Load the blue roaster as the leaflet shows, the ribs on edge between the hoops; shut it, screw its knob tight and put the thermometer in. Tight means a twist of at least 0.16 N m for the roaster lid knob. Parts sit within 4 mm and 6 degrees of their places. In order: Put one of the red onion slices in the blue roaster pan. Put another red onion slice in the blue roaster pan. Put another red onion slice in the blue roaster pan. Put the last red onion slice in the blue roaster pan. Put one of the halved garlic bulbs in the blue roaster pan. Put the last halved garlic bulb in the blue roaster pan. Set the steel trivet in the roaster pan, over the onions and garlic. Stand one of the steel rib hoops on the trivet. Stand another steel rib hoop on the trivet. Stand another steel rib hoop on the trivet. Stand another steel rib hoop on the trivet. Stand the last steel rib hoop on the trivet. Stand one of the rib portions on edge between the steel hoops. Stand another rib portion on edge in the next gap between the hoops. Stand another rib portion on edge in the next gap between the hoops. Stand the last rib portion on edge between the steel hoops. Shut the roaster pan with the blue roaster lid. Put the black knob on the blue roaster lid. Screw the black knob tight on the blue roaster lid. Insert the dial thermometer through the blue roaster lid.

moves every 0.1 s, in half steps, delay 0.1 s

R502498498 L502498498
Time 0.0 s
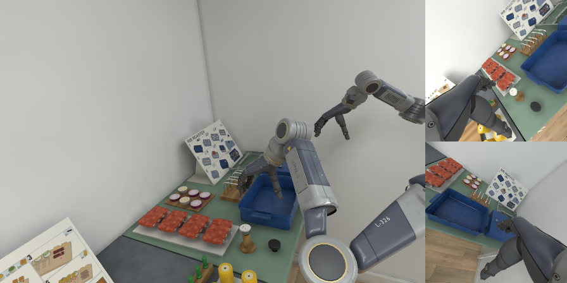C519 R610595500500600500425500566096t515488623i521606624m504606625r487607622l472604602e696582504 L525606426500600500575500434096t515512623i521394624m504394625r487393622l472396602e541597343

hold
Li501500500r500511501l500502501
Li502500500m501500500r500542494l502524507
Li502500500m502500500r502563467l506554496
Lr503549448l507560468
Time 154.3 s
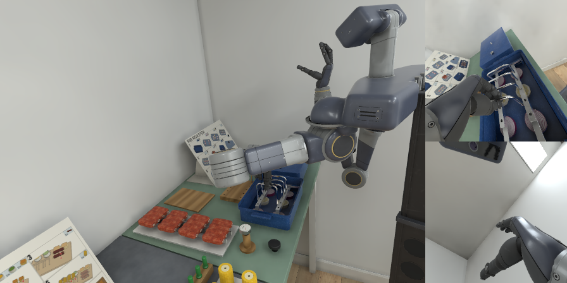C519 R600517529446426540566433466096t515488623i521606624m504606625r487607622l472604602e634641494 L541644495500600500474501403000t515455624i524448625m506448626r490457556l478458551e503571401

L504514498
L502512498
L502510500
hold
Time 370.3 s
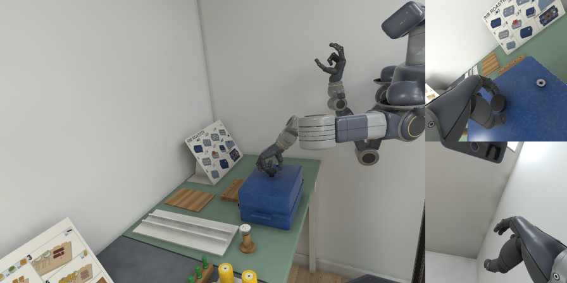C519 R623517549436426520573433489067t515506624i523588626m506588625r490540566l478539560e671641541 L548629504500600501597500476051t515486625i524421625m507420626r490460566l479461559e562559421

L502498500498408500500
L504498498498442500500
hold
L502500496498496500500
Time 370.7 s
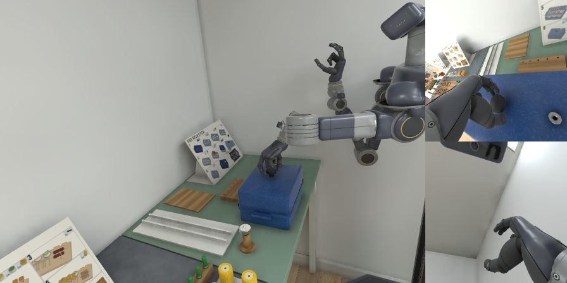C519 R623517550436426521574433489067t515506624i523588626m506588625r490540566l478539560e671641541 L548629505500600501598500519051t515486625i524421625m507420626r490460566l479461559e560563434

Le499496506
hold
hold
hold
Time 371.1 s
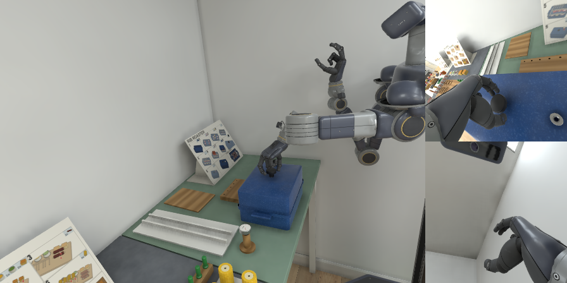C519 R623517550436426521574433489067t515506624i523588626m506588625r490540566l478539560e672641541 L548629504500600500598500520051t515486625i524421625m507420626r490460566l479461559e560562434

hold
L502498498500504500500t500495500i500505500m500506500
L504498498500510500500
L504498498500516500500t500495500i500505500m500506500
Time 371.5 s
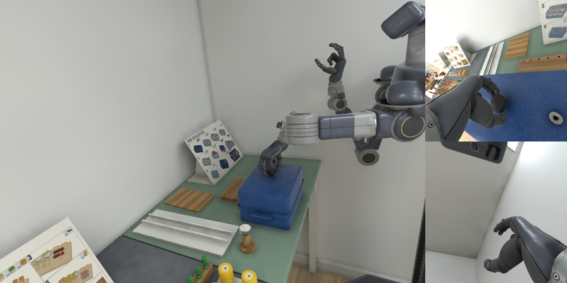C519 R623517550436426520574433489067t515506624i523588626m506588625r490540566l478539560e672641541 L548629504500600500599500516043t515483625i524424625m506425626r490460566l479461559e560562433

L502498498500524500500t500496500i500505500m500506500
L502498498500554500500t500496500i500505500m500501499e509488449
L502498500500584500500t500496499i500502500m500503499
L504498498500594500500t500485497i499506499m500508497r500500498l500499498e524488404
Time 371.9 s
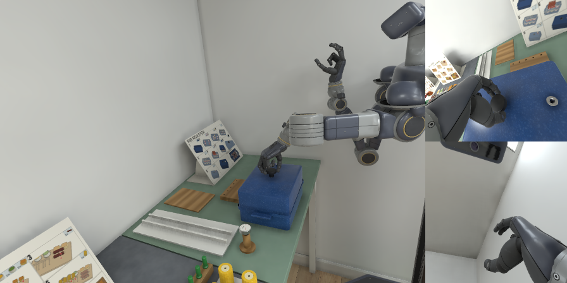C519 R623517550436426520574433489067t515506624i523588626m506588625r490540566l478539560e671641541 L548629504500600499597500476039t516481625i524427626m506427626r490460566l479461559e562560422

L504498498502594500500t501475493i498511497m499513496r500500497l500500497
L504498498502584498500t501472492i498513497m499515495r500500497e528474439
L502498498500574498500t501472492i499515497m500517495r500500497l501500498
L502498500500568500500t501473492i499515496r500500497l501499498e515488469
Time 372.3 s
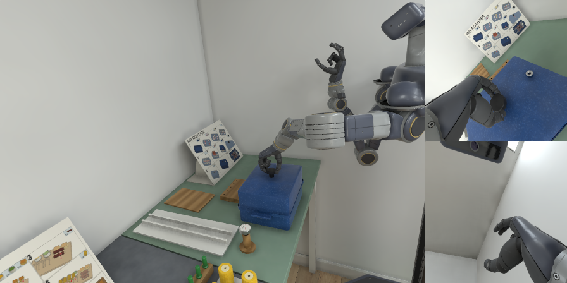C519 R623517549436426520574433489067t515506624i523588626m506588625r490540566l478539560e671642542 L548629504500600499563499422035t516478624i524428625m506428625r490460563l479461556e567556408

L502498500502564500500m500516495r500500497l501499498
L502498500502562500500r500500497l500500498
L502498500502562500500e499546488
L502498500500566500500r500499497l500500498
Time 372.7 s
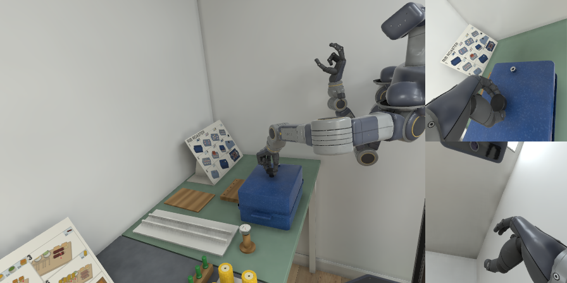C519 R623517549436426520574433489067t515506624i523588626m506588625r490540566l478539560e671641542 L548629504500600500520500402035t516478624i524428625m506428626r490460560l479460554e568561404

L502498500500574500500
L502498500500582500500e482558536
L502498500500590500500r500499498l500499499
L502498500500596500500e472526580
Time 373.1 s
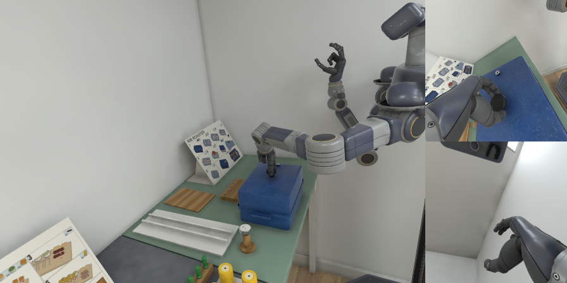C519 R623517549436426520573433489067t515506624i523588626m506588625r490540566l478539560e671641541 L548629504500600500459500409035t516479624i524428625m506428626r490459557l479460552e565574411

L504498500500598500500
L504498500500598500500t500472492r499498499l500499499e475496602
L504498500500598500500
L504498500500580502500
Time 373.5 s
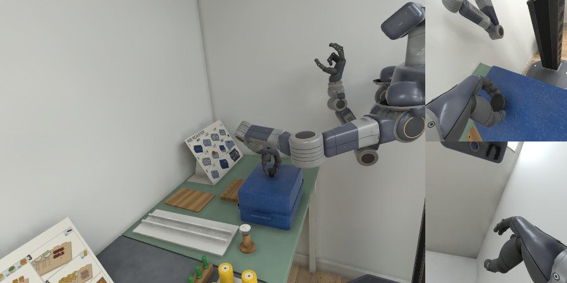C519 R623517550436426520573433489067t515506624i523588626m506588625r490540566l478539560e671641541 L548629504501600501408501461035t516479624i524429625m506428626r490457556l478458551e560575432

L504496500500540502500
hold
L502496500498502500500
hold
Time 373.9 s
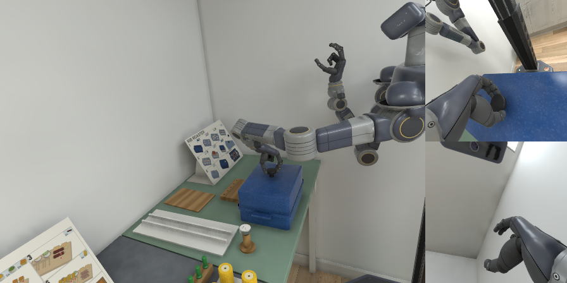C519 R623517549436426520574433489067t515506624i523588626m506588625r490540566l478539560e671641541 L548629504500600500402501478035t516479624i524429625m506428626r490457556l478458551e560574437

hold
L504498500500498500500t500484496i499508498m500509497
L504498498500494500500t500499500i500501500m500501500
L502498498500488500500t500501500i500499500m500499500
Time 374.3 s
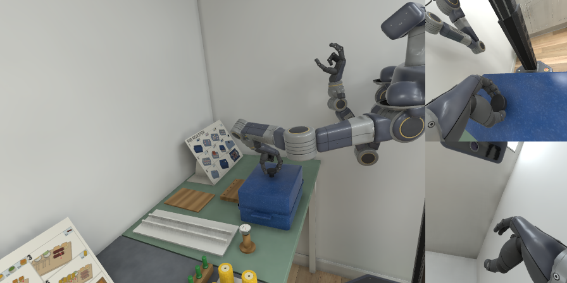C519 R623517550436426520574433489067t515506624i523588626m506588625r490540566l478539560e671641541 L548629504500600500403500476037t516480624i524428625m506428626r490457556l478458551e560574437

L502498500500478500500t500502500i500497500m500497500e500496484
L502498500500448500500t501503500i500496500m500497500
L502500498500418502500t501506500i500493500m500494500r500501502l500501501e513508413
L502500496500404500500t500505500i500495500r500502504l500501504
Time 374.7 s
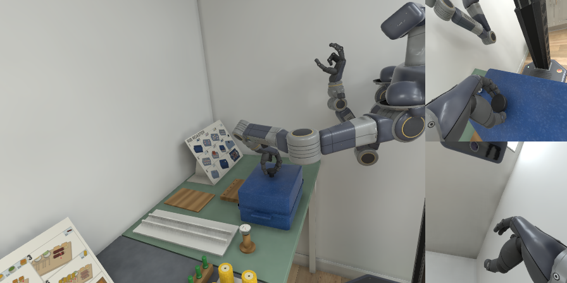C519 R623517550436426520574433489067t515506624i523588626m506588625r490540566l478539560e671641541 L548629504500600500419500441046t516484625i524423625m506424626r490457556l478459551e561575425

L502498496500402500500t499502500r500501503l501502506e526496406
L502498498502402500500r500501506l500500504
L504498500502404500500l500500503e525466434
L504498502502414500500r500500504e518436458
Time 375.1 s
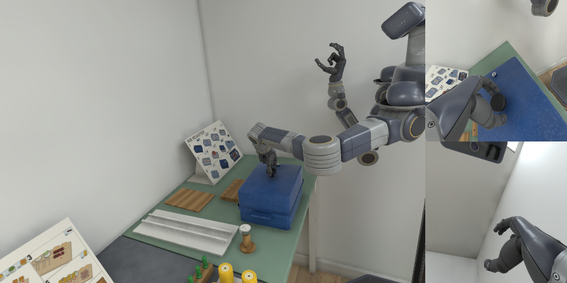C519 R623517549436426520574433489067t515506624i523588626m506588625r490540566l478539560e671641541 L548629504500600500481500402051t515486625i524421625m506421626r490459563l478460556e566571407

L504498500502428502500r500500502l501500502e512420483
L502500500500434502500m500500499r500500502
L504500500500438500500e505440507
L506498501500444500500l500501501e502480504
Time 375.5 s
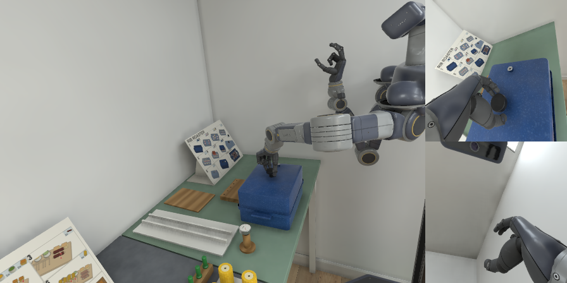C519 R623517550436426520574433489067t515506624i523588626m506588625r490540566l478539560e671641541 L548629504500600500532500405051t515486625i524421625m506421625r490459565l478460558e569554406

L504498500500444500500e493518505
L500498500500438500500e489528513
Re500500500 L500500500500430500500
L502498502500424500500
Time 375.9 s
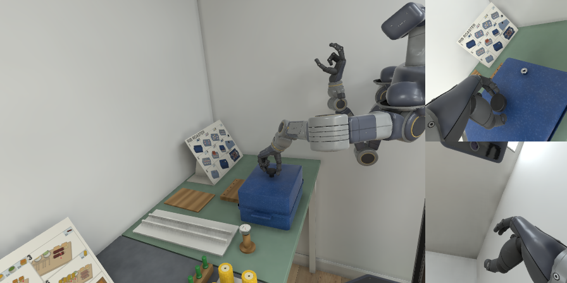C519 R623517549436426520573433489067t515506624i523588626m506588625r490540566l478539560e671641542 L548629504500600500572499430051t515486625i524421625m506421625r490459565l478461559e567558409

L502498502500416502500
L502500500500406502500
L502498500500402500500e475512602
L502498500498406500500
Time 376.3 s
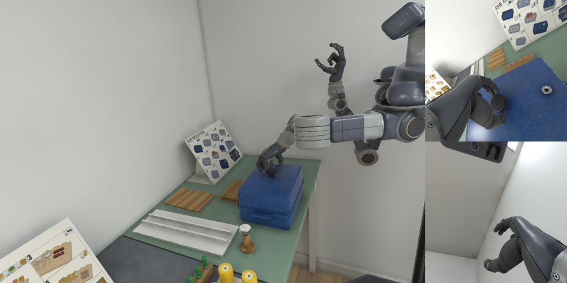C519 R623517550436426521574433489067t515506624i523588626m506588625r490540566l478539560e671641541 L548629504500600501600500492051t515486625i524421625m506421625r490459565l478461559e561561426

L504498500498438500500
hold
R504498496 L502500496498496500500
hold
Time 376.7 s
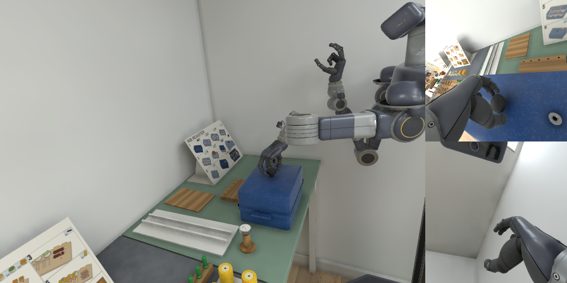C519 R623517550436426520574433489067t515506624i523588626m506588625r490540566l478539560e671641541 L548628504500600500598500520051t515486625i524421625m506421625r490459565l478461559e560563434

Lt500496500i500503500m500503500
L502500500500504500500t500495500i500505500m500504500
L502500500500508500500t500495500m500504500
L502500500500514500500t500495500i500505500m500504500
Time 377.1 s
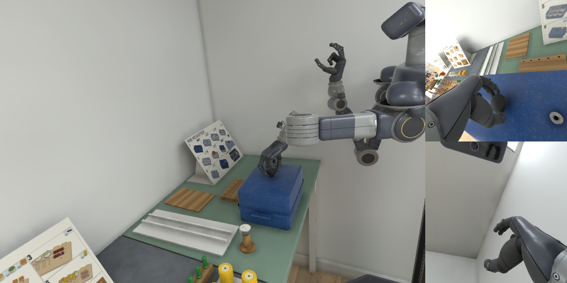C519 R623517550436426520574433489067t515506624i523588626m506588625r490540566l478539560e671641541 L548629504500600500599500517042t515482625i524425625m506424625r490459565l478461559e560562433

L502500498500524500500t500495499i500505500m500504500e504490482
L502500498500550500500t500500499i500505500m500504500
L502498498500580500500t500496499i499502500m500501500l501500500e516486421
L502498496500594500500t500484497i499506499m500505498r500500498l501500498
